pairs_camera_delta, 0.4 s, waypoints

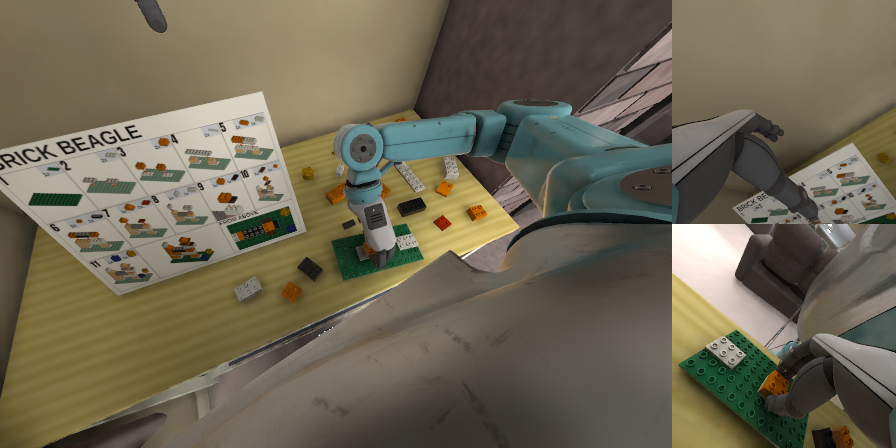R 80 52 483, 0 47 88, 32 84 -44, 29, tips 15 22 125, 24 66 126, 6 66 125. L -195 -231 224, 0 47 88, 53 75 -40, 96, tips 15 12 123, 21 -106 124, 4 -106 125. Base. Camera 1218, 0 -47 -88

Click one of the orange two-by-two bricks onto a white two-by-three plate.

R: position x=-30 y=+3 z=-26 rotation rx=+0.1 ry=+8.2 rz=+15.6 grip=+13 thumb thumb_x=+0 thumb_y=-7 thumb_z=+0 index index_x=+0 index_y=+9 index_z=+0 middle middle_x=+0 middle_y=+11 middle_z=+0 | L: position x=+0 y=+0 z=+0
